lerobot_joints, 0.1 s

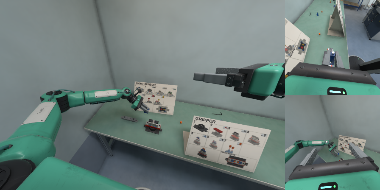R joints 70 38 -21 142 -107 86 46, 437 -104 1506, 64 70 -32, 71 -69 -11, 110. L joints 73 46 -92 90 -48 46 -75, 612 113 1090, -3 -81 -58, -100 3 0, 15. Torso joints 835. Base. Head 15 40. Camera 139 22 1636, 74 20 -64, 26 -96 0
{"right_j1.pos": 69.8, "right_j2.pos": 37.7, "right_j3.pos": -20.8, "right_j4.pos": 142.0, "right_j5.pos": -107.5, "right_j6.pos": 85.8, "right_j7.pos": 45.7, "right_grip.pos": 100, "left_j1.pos": 72.9, "left_j2.pos": 46.0, "left_j3.pos": -92.0, "left_j4.pos": 89.9, "left_j5.pos": -48.4, "left_j6.pos": 46.5, "left_j7.pos": -74.7, "left_grip.pos": 13, "t1.pos": 835.0, "forward.pos": 0.0, "left.pos": 0.0, "turn_left.pos": 0.0, "pan.pos": 15.3, "tilt.pos": 39.5}

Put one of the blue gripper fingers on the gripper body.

{"right_j1.pos": 69.8, "right_j2.pos": 37.7, "right_j3.pos": -20.8, "right_j4.pos": 142.0, "right_j5.pos": -107.4, "right_j6.pos": 85.9, "right_j7.pos": 45.7, "right_grip.pos": 100, "left_j1.pos": 72.1, "left_j2.pos": 45.8, "left_j3.pos": -91.9, "left_j4.pos": 89.5, "left_j5.pos": -48.4, "left_j6.pos": 46.2, "left_j7.pos": -75.4, "left_grip.pos": 0, "t1.pos": 835.0, "forward.pos": 0.0, "left.pos": -0.1, "turn_left.pos": 0.0, "pan.pos": 15.3, "tilt.pos": 39.5}
